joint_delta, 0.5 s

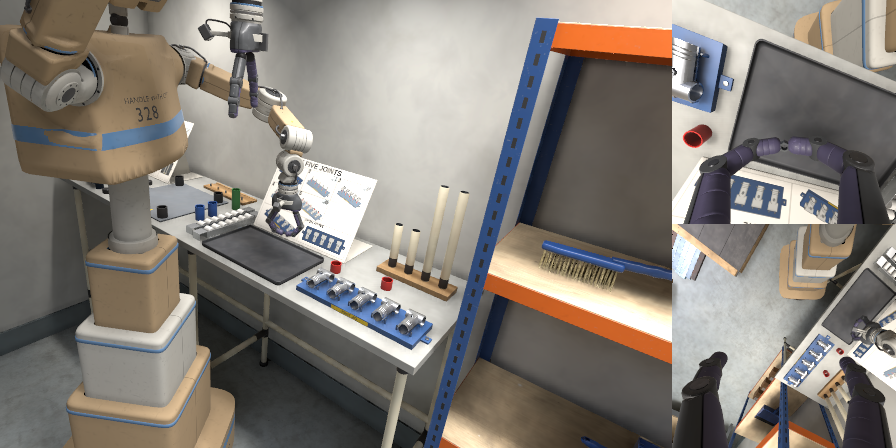R joints 149 12 -121 86 -84 57 61, 364 -189 541, 0 0 -100, 0 100 0, 126, tips 0 -74 146, 0 74 147. L joints 73 13 -99 71 -73 -11 138, 401 160 104, -1 1 -100, -99 17 1, 5, tips 0 12 129, 0 -10 130. Torso joints 699. Base. Camera 599 -1031 670, -3 92 -39, 99 8 10

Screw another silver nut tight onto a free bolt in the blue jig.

R499501501501500500501500 L497434516411491502562495t500497498i500506496 B500500500
